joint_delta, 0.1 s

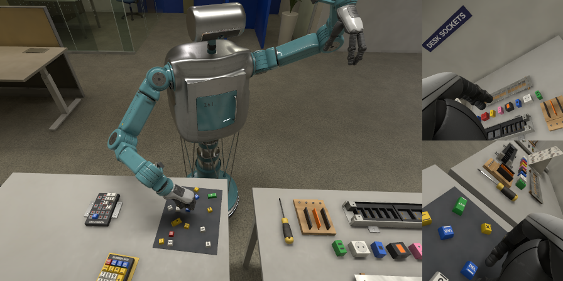R joints 31 43 -21 98 72 -77 -37, 475 -263 42, -1 0 -100, 51 86 -1, 9, tips 15 30 124, 15 64 125, 6 44 74. L joints 134 55 -66 94 93 -115 40, 397 320 530, 0 0 -100, -100 0 0, 96, tips 15 12 123, 21 -106 124, 4 -106 125. Torso joints 353. Base. Camera 939 -332 819, -69 26 -68, 35 94 0

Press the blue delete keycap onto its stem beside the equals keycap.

R502496498498496503500501t500500500i500501500m500500500 L499501500500500501500500 B500500500
